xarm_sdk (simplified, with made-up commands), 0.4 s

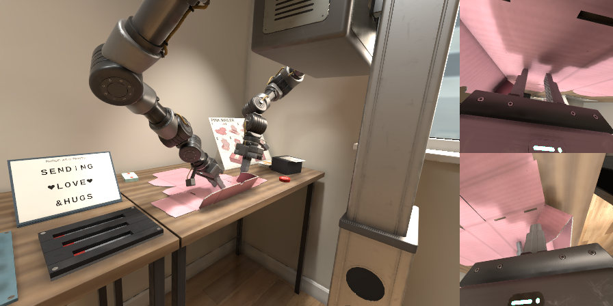R 348 -116 56, 1 27 -96, -100 3 0, 0. L 400 -30 18, -2 -65 -76, 100 -3 1, 34. Base. Camera -147 540 299, 65 -74 -19, -75 -66 5
right.set_servo_cartesian([348.4, -116.3, 55.8, 179.9, 15.6, -91.7])
right.set_gripper_position(0)
left.set_servo_cartesian([400.0, -30.0, 18.2, 179.6, 40.8, 87.9])
left.set_gripper_position(260)
base.move(0.0, 0.0, 0.0)

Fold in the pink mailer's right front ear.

right.set_servo_cartesian([328.3, -89.0, 41.8, 179.6, 22.8, -91.9])
left.set_servo_cartesian([398.2, -30.0, 7.5, 179.7, 39.9, 88.0])
left.set_gripper_position(267)
